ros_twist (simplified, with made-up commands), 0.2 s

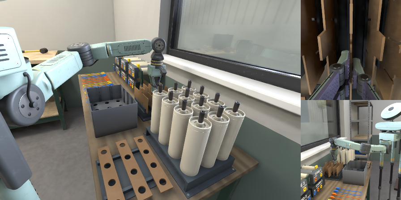R 734 -280 96, 0 0 -100, 64 -77 0, 2. Base. Camera -2 -407 403, 88 18 -44, 22 -97 5

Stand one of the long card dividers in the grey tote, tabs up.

twist: {linear: {x: 0.000, y: 0.001, z: 0.109}, angular: {x: 0.00, y: 0.00, z: 0.00}}
gripper: {position: 0.000}
cmd_vel: {linear: {x: 0.000, y: 0.000}, angular: {z: 0.00}}
